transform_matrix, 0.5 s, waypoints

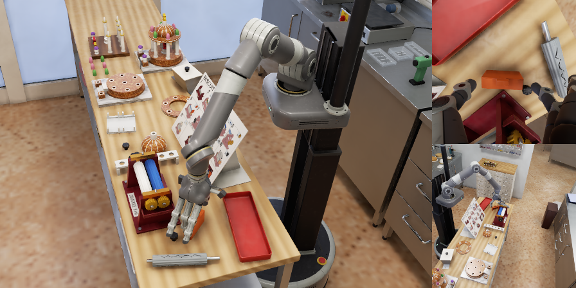R 478 418 85, 0 0 -100, 56 83 0, 116, tips 0 -71 176, 30 125 157, 0 69 178, -30 125 157. Base. Camera 625 1538 1333, -14 -76 -64, -99 13 5
matrix: -0.831 0.557 -0.002 0.478 0.557 0.831 -0.001 0.418 0.001 -0.002 -1.000 0.085; gripper: 0.116; thumb: 0.000 -0.071 0.176; index: 0.030 0.125 0.157; middle: 0.000 0.069 0.178; ring: -0.030 0.125 0.157
base: 0.000 0.000 0.000

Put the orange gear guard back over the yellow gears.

matrix: -0.830 0.558 -0.001 0.478 0.558 0.830 0.000 0.418 0.001 -0.001 -1.000 0.059; index: 0.030 0.124 0.157
